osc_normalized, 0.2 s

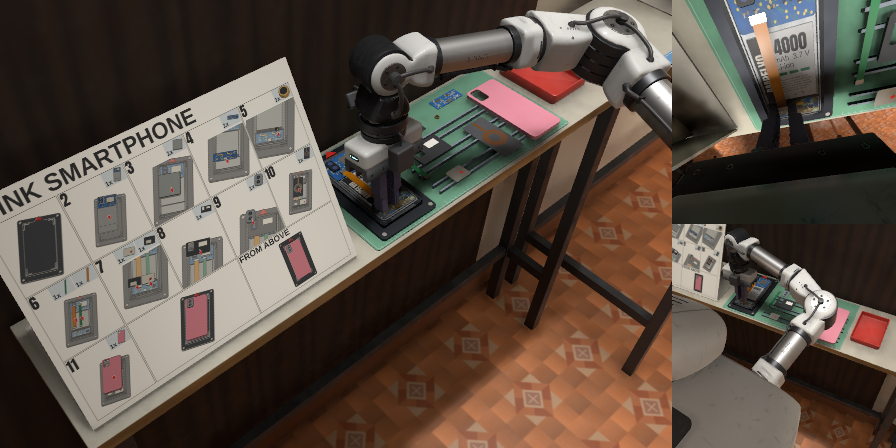R 654 285 31, -14 -1 -99, 10 -100 0, 13. Base. Camera 95 782 783, 55 -40 -74, -58 -81 1

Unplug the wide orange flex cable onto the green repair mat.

[0.001, -0.004, 0.036, 0.000, 0.000, 0.000, 0.85, 0.000, 0.000, 0.000]
